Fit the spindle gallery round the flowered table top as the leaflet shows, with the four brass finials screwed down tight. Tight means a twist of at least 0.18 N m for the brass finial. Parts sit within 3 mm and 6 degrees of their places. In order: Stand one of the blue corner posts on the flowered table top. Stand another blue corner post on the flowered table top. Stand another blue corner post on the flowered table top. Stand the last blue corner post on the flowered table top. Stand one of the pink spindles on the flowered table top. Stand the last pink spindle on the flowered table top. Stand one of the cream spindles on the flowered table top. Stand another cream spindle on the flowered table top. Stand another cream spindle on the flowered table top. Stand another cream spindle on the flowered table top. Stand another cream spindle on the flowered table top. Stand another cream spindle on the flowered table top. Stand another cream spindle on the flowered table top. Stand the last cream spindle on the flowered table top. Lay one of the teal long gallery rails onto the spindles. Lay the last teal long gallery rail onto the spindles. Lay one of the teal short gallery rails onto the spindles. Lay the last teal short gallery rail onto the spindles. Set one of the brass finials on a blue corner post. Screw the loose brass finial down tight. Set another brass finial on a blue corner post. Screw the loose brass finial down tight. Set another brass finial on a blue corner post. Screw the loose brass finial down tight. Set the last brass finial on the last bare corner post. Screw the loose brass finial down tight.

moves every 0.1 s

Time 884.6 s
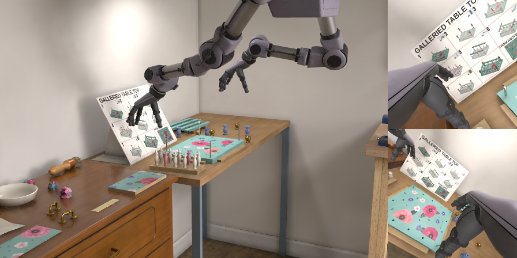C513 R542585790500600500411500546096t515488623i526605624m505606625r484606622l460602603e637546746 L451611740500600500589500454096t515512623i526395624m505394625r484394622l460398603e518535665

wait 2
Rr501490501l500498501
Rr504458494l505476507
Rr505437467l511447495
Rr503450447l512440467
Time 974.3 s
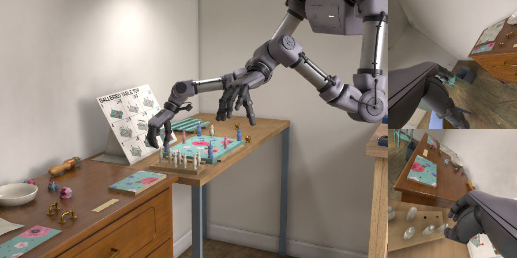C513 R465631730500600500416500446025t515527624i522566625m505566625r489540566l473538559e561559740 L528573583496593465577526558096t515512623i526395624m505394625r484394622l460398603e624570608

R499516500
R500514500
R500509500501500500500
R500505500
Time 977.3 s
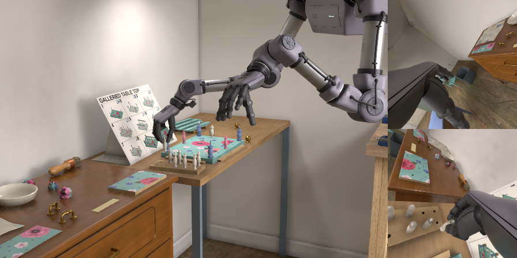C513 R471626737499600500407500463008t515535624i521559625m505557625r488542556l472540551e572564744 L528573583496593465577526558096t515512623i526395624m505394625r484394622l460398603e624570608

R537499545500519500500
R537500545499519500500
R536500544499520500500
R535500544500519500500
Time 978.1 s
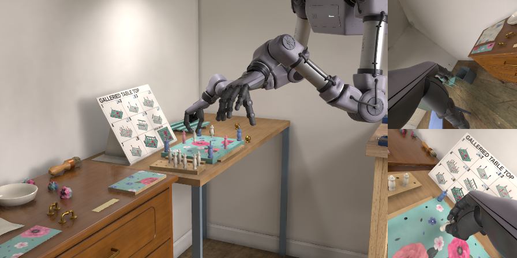C513 R500625773500600500401500516008t515535624i521559625m505557625r488542556l472540551e604560772 L528573583496594465577526558096t515512623i526395624m505394625r484394622l460398603e624570608

R536500544501519500500
R536500544500519500500
R535499544500519500500
R535499544500520500500
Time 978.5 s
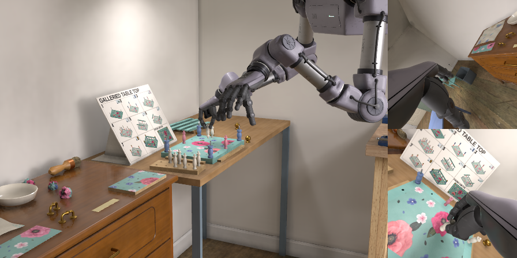C513 R513625789500600500408500539008t515535624i521559625m505557625r488542556l472540551e615550786 L528573583496594465577526558096t515512623i526395624m505394625r484394622l460398603e624570608

R535500544500519500500
R535500543500519500500
R532502539500517500500
R526504532500515500500
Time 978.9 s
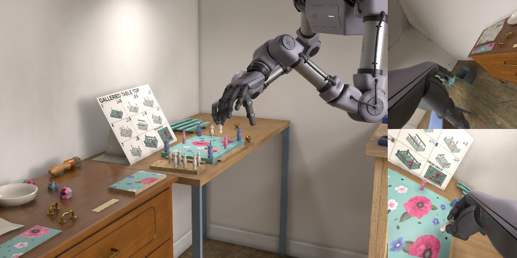C513 R529625808500600500423500564008t515535624i521559625m505557625r488542556l472540551e620538797 L528573583496594465577526558096t515512623i526395624m505394625r484394622l460398603e624570608

R516507520500512500500
R508508510500508500500
R502506502500504500500
hold
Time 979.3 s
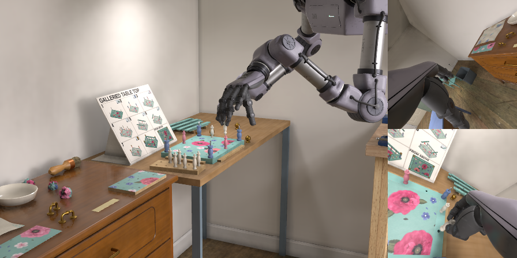C513 R534628814500600500432500573008t515535624i521559625m505557625r488542556l472540551e621537797 L528573583496593465577526558096t515512623i526395624m505394625r484394622l460398603e624570608

R500500500501500499500
hold
R500500499
hold
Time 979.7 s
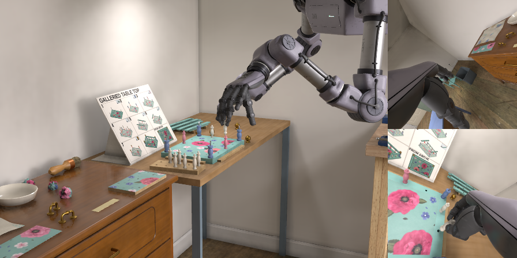C513 R534628814500600501432500573008t515535624i521559625m505557625r488542556l472540551e621538797 L528573583496593465577526558096t515512623i526395624m505394625r484394622l460398603e624570608

R500502500501500501500
R501505499
R502506498502500501500t500510496r500501500l500501500
R501505498502500502500
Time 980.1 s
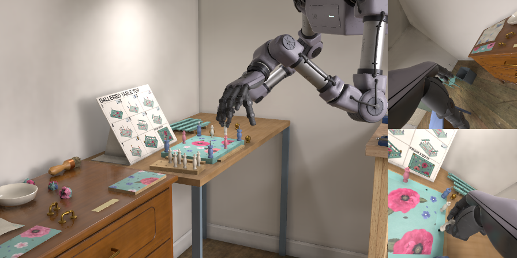C513 R534629814499600502432498573008t515535624i521559625m505557625r488543556l472540551e622540795 L528573583496593465577526558096t515512623i526395624m505394625r484394622l460398603e624570608

R501506499502500502500
R501506499502500501500
R500506499
R500506500501500501500
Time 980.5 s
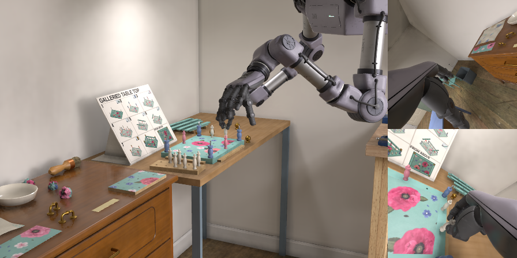C513 R534632813498600505432495573008t515535624i521559625m505557625r488543556l472541551e623543792 L528573583496593465577526558096t515512623i526395624m505394625r484394622l460398603e624570608

R500506500
R501506500
R500506500
R500504500
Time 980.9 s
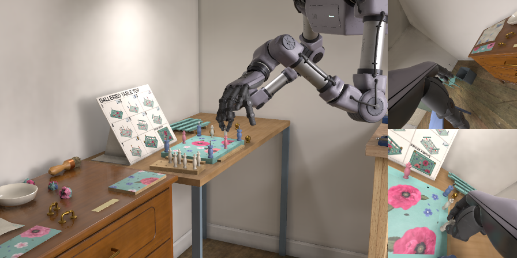C513 R534634813497600505432494573008t515535624i521559625m505557625r488543556l472541551e623545789 L528573583496593465577526558096t515512623i526395624m505394625r484394622l460398603e624570608

R500502500
hold
hold
Rt500507498i500496499m500495498
Rt500503499i500499499m500498499
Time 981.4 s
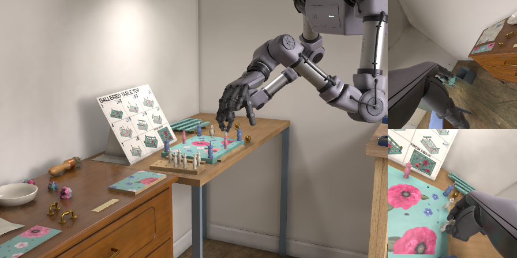C513 R534635813497600505432494573008t515535624i521559625m505557625r488543556l472541551e623546789 L528573583496593465577526558096t515512623i526395624m505394625r484394622l460398603e624570608

Rt500499500i500501500m500501500
hold
Ri500501500m500501500
Rt500499500i500501500m500501500
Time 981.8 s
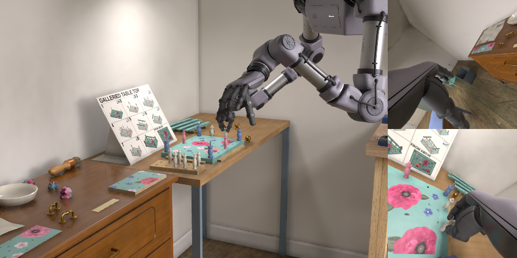C513 R534635813497600505432494573011t515533624i522560625m505559626r488543556l472541551e623546789 L528573583496593465577526558096t515512623i526395624m505394625r484394622l460398603e624570608

Rt500497500i500503500m500503500
Rt500493500i501506500m500508500r500499503l500499502
Rt500495500r500498506l501498505
Rr500497507l501498506
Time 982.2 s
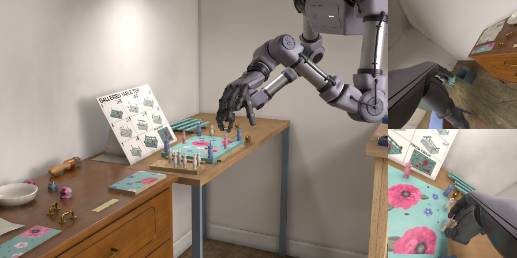C513 R534635813497600505432494573023t515528624i522565625m505565626r488542559l472539553e623546789 L528573583496593465577526558096t515512623i526395624m505394625r484394622l460398603e624570608

R500498500500499500500m500501500r500498506l500498505
R500489501500496500500r500499504l500499503
R499480500500492499500l500500502
R495472493500488499500l500500501
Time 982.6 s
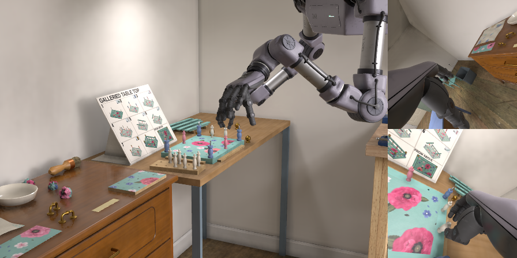C513 R534631813497600505428494569024t514527624i522566625m505566626r489540565l473538559e623541793 L528573583496593465577526558096t515512623i526395624m505394625r484394622l460398603e624570608

R488472483499484499500r500500501l500500501
R479481470499482499500
R472493459499481499500t501500501
R469500453499481499500
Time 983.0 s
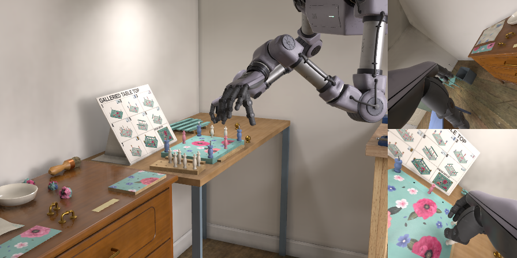C513 R527623803497600504414496550024t515527624i522566625m505566626r489540566l473538560e622538796 L528573583496593465577526558096t515512623i526395624m505394625r484394622l460398603e624570608

R469502453499481499500
R468501455500482500500
R468501454500481500500
R468501453500481499500
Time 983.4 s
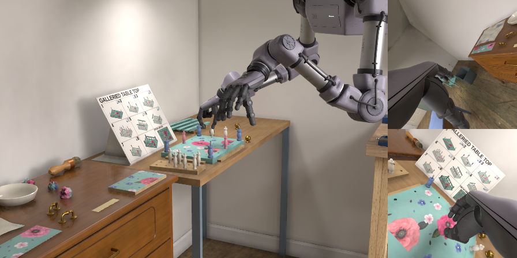C513 R512624781497600503403497523024t515527625i522566625m505566626r489540566l473538560e616552784 L528573583496593464577526558096t515512623i526395624m505394625r484394622l460398603e624570609

R468501454500481499500
R468501453499481499500
R468501454499481499500
R469500455500482499500
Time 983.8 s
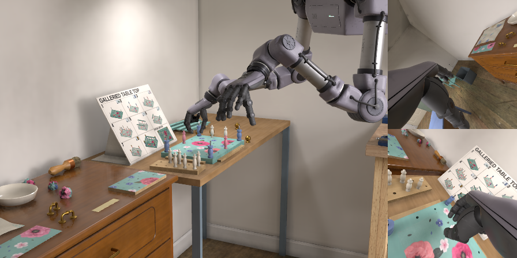C513 R499624762498600501400498496024t515527625i522566625m505566626r489540566l473538560e606562770 L528573583496593464577526558096t515512623i526395624m505394625r484394622l460398603e624570609

R468500454500481499500
R469501454499481499500
R468501454499481500500
R468501454500482500500
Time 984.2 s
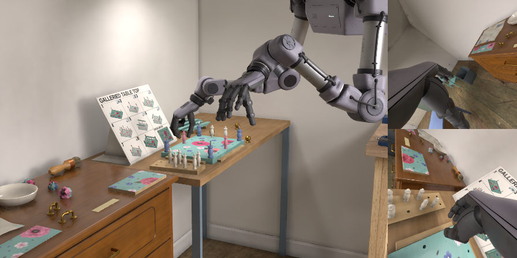C513 R486625744499600501404499470024t515527625i522566625m505566626r489540566l473538560e591567755 L528573583496593464577526558096t515512623i526395624m505394625r484394622l460398603e624570609

R468501454500482499500
R472502459500483499500
R477504467500486500500
R486507479499489500500
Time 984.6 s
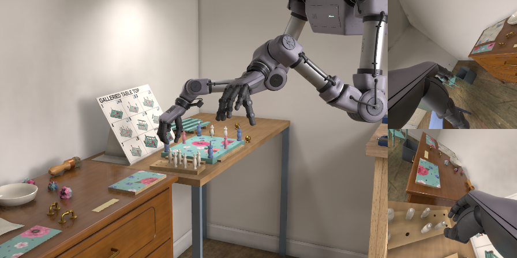C513 R475626728500600500413500450024t515527625i522566625m505566626r489540566l473538560e576566742 L528573583496593464577526558096t515512623i526395624m505394625r484394622l460398603e624570609

R494508491499493500500
R499506499500497500500
R500503500500499500500
hold
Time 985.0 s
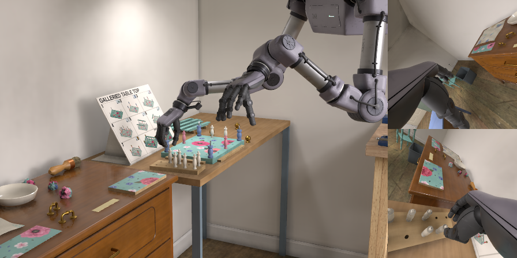C513 R474628726500600500416500446024t515527625i522566625m505566626r489540566l473538560e572565740 L528573583496593465577526558096t515512623i526395624m505394625r484394622l460398603e624570608

hold
hold
hold
R501505500
R501510501
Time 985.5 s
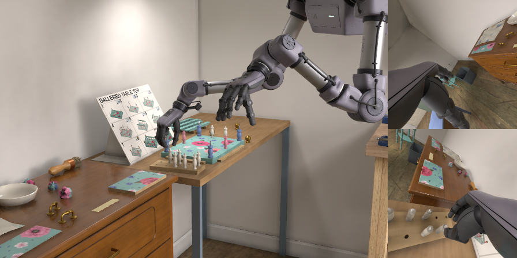C513 R474628727500600500416500446024t515527625i522566625m505566626r489540566l473538560e572564740 L528573583496593465577526558096t515512623i526395624m505394625r484394622l460398603e624570608

R501515500
R500516500
R499514500
R500510500
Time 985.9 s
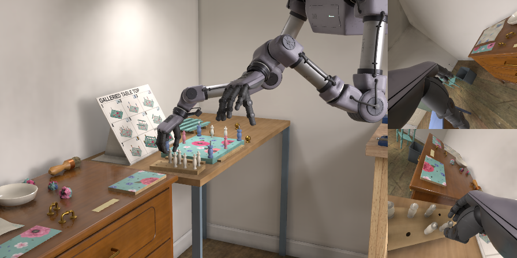C513 R474635727500600500416500446024t515527625i522566625m505566626r489540566l473538560e571564739 L528573583496593465577526558096t515512623i526395624m505394625r484394622l460398603e624570608

R500505500
hold
hold
hold
Rt500505500i500498501m500496500
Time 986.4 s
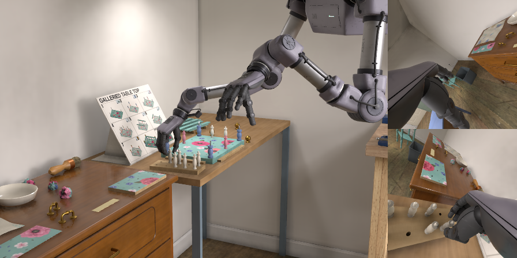C513 R474636727500600500416500446024t515527625i522566625m505566626r489540566l473538560e570564739 L528573583496593465577526558096t515512623i526395624m505394625r484394622l460398603e624570608

R500500500500499500500t500506500i500497501m500494500
Rt500506500i500496500
R500500500500500500500t500506500i499493500m500494500
Rt500505500i499494500m500494500
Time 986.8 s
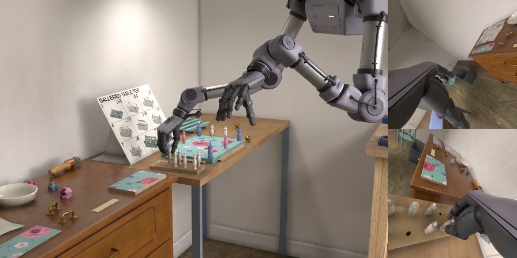C513 R474636727500600500416500445011t515535625i522561626m505559626r489540566l473538560e570564739 L528573583496593465577526558096t515512623i526395624m505394625r484394622l460398603e624570608

Rt500506500i499494500m500494500
Rt500504498i500498499m500499499
Rt501509496i500497498m500498497r500500498l500500499
Rt501514495i500495498m500496497r500500497l500500497
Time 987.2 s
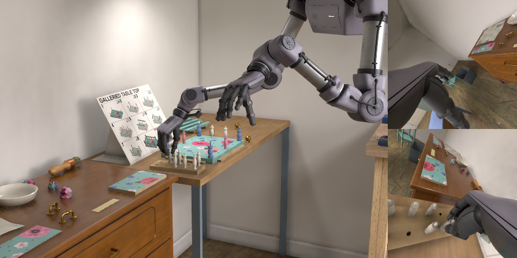C513 R474636727500600500416500445009t515535625i522559626m505558625r489540566l473538559e570564739 L528573583496593465577526558096t515512623i526395624m505394625r484394622l460398603e624570608

Ri500494498m500494498
Rm500494498r500500497l500500497
Rt501511496i499493497r500500497l500500498
Rl500500498
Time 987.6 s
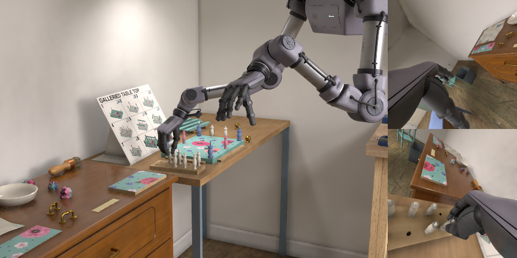C513 R474636727500600500416500445008t515536624i522559625m505558625r489540561l473538555e570564739 L528573583496593465577526558096t515512623i526395624m505394625r484394622l460398603e624570608

Ri499493498r500500497l500500498
hold
Ri500494498r500501497l500501498
R500499501
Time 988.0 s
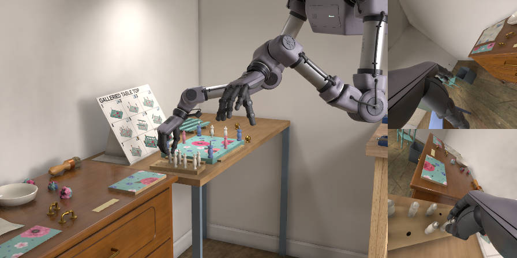C513 R474636727500600500416500445008t515536624i522559625m505558625r488541558l473538553e570564739 L528573583496593465577526558096t515512623i526395624m505394625r484394622l460398603e624570608

R500491501500502500500
R501483504500503500500r500501499l500501498
R505480519500505500500
R509482537500507500500
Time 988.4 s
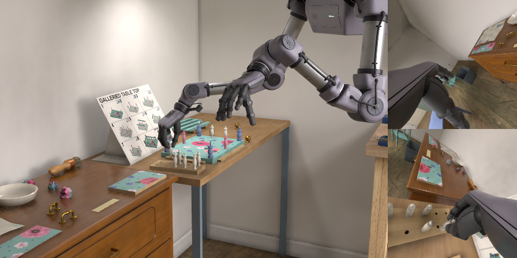C513 R475630732500600500413500450008t515536624i522559625m505558625r488542557l472539551e573565742 L528573583496593465577526558096t515512623i526395624m505394625r484394622l460398603e624570608

R512484549500507499500r500501499l500501500
R512485550500506499500
R511486551500506500500
R512487551500506500500
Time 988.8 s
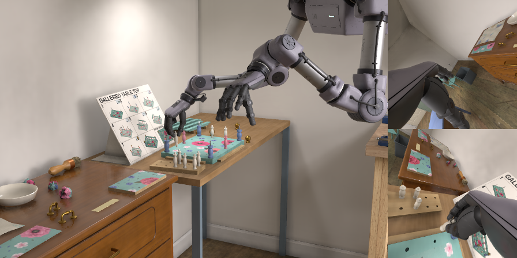C513 R480623752500600500409500458008t515536624i522559625m505558625r488543556l472540551e580563758 L528573583496594465577526558096t515512623i526395624m505394625r484394622l460398603e624570608

R513487553500507500500
R512487553500507500500
R512487552500507500500
R512486551500507500500
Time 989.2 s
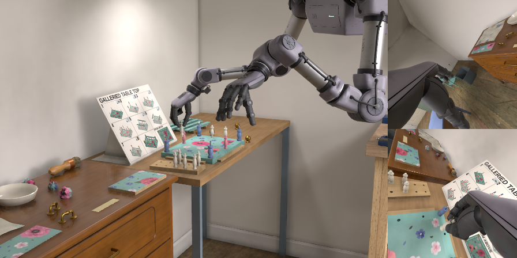C513 R486618773500600500405500467008t515536624i522559625m505558625r488543556l472540551e587556777 L528573583496594465577526558096t515512623i526395624m505394625r484394622l460398603e624570608

R512486551500507500500
R513487552500508500500
R513488553500508500500
R513492551500508500500
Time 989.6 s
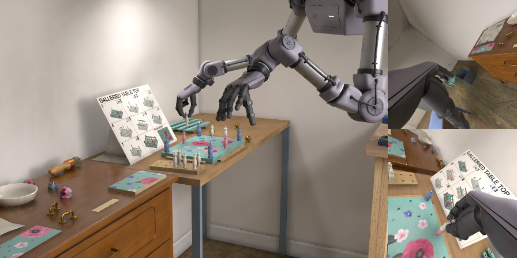C513 R491613795500600500403500478008t515536624i522559625m505558625r488543556l472540551e592543793 L528573583496594465577526558096t515512623i526395624m505394625r484394622l460398603e624570608

R511503549500509500500
R510516546500510500500
R508528533500509500500
R505534519500508500500
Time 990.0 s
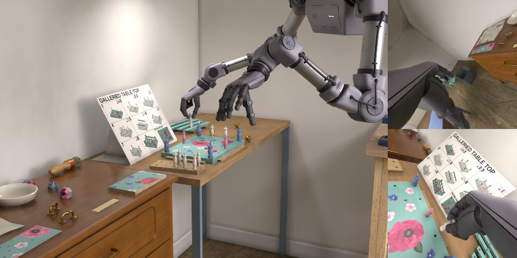C513 R495620811500600500400500491008t515536624i522559625m505558625r488543556l472540551e592539796 L528573583496593465577526558096t515512623i526395624m505394625r484394622l460398603e624570608

R502532507500506500500
R500522501
R500511500501501500500
hold
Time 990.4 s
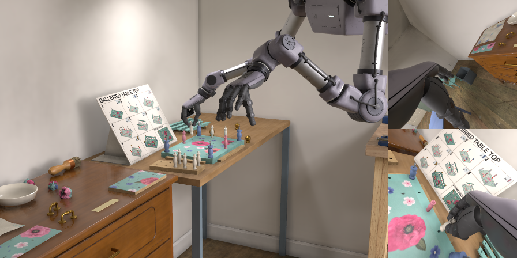C513 R495628812500600499400500495008t515536624i522559625m505558625r488543556l472540551e589545790 L528573583496593465577526558096t515512623i526395624m505394625r484394622l460398603e624570608

hold
hold
hold
R501502500500501501500
R501504500501501502500
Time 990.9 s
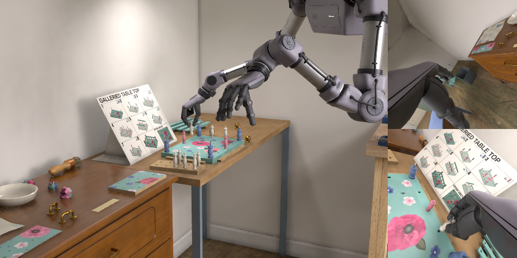C513 R495628812500600500400500495008t515536624i522559625m505558625r488543556l472540551e589545790 L528573583496593465577526558096t515512623i526395624m505394625r484394622l460398603e624570608

R502505500501500503500
R502505500501500503500
R502505500501500503500
R502505500501500503500
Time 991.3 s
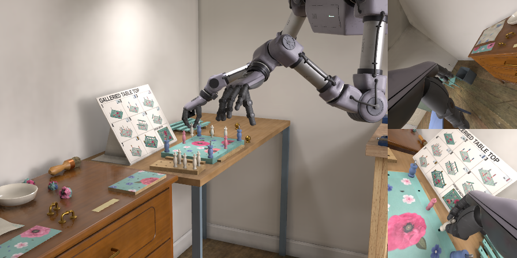C513 R496630812496600501400496495008t515536624i522559625m505558625r488543556l472540551e590546789 L528573583496593465577526558096t515512623i526395624m505394625r484394622l460398603e624570608

R501505500501500503500t502511497m500494497
R501505500501500503500
R501505500
R501505500
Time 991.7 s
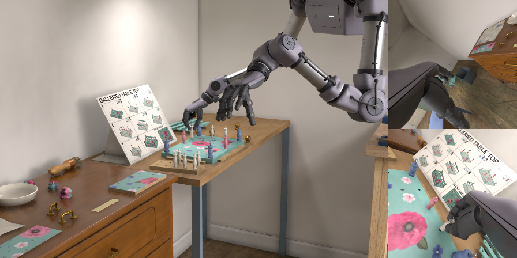C513 R496632812492600503400492495008t516536624i522559625m505557625r488543556l472540551e591548789 L528573583496593465577526558096t515512623i526395624m505394625r484394622l460398603e624570608

R500505500
R499505500
R499505500
R500504500
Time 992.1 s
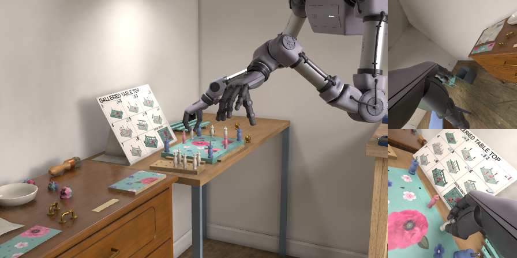C513 R496634812492600503400492495008t516536624i522559625m505557625r488543556l472540551e590548787 L528573583496593465577526558096t515512623i526395624m505394625r484394622l460398603e624570608

R500503500
R500501500
hold
hold
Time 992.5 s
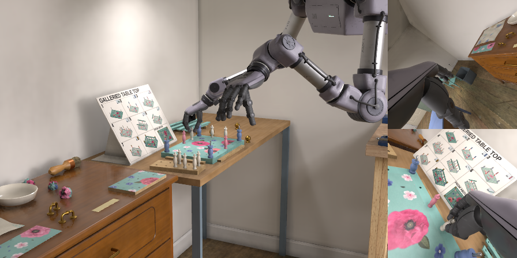C513 R496635812492600503400492495008t516536624i522559625m505557625r488543556l472540551e589549787 L528573583496593465577526558096t515512623i526395624m505394625r484394622l460398603e624570608

Rt501509497i500496499m500496498
R500500500500499500500t500503499i500499499m500499499
Rt500499500i500501500m500501500
R500500500500500500500
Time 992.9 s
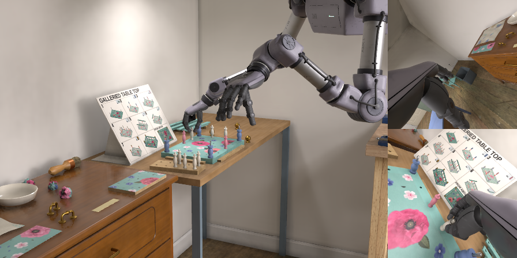C513 R496635812492600503400492494010t516535625i522561625m505559625r488543556l472540551e589549787 L528573583496593465577526558096t515512623i526395624m505394625r484394622l460398603e624570608

R500500500t500499500i500501500m500501500
Rt500499500i500501500m500501500
Rt500497500i500503500m500503500
Rt500493500i501506500m500507500r500499503l500499502
